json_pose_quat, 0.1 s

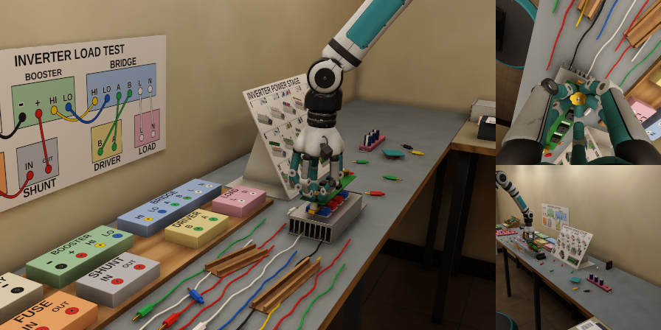R 549 164 105, 0 0 -100, 90 -44 0, 22, tips 0 -19 146, 18 -8 146, 12 15 145, -11 16 146, -18 -5 146. Base. Camera 168 1255 523, 43 -85 -30, -89 -46 5
{"arm": {"position": [0.549, 0.164, 0.105], "rotation": [0.001, -0.849, -0.529, 0.001], "gripper": 0.022, "thumb": [0.000, -0.019, 0.146], "index": [0.018, -0.008, 0.146], "middle": [0.012, 0.015, 0.145], "ring": [-0.011, 0.016, 0.146], "little": [-0.018, -0.005, 0.146]}, "base": [0.000, 0.000, 0.000]}

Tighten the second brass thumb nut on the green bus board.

{"arm": {"position": [0.549, 0.164, 0.106], "rotation": [0.001, -0.946, -0.323, 0.001], "gripper": 0.007, "thumb": [0.000, -0.014, 0.143], "index": [0.009, 0.000, 0.140], "middle": [0.005, 0.009, 0.141], "ring": [-0.005, 0.009, 0.141], "little": [-0.008, -0.004, 0.141]}}
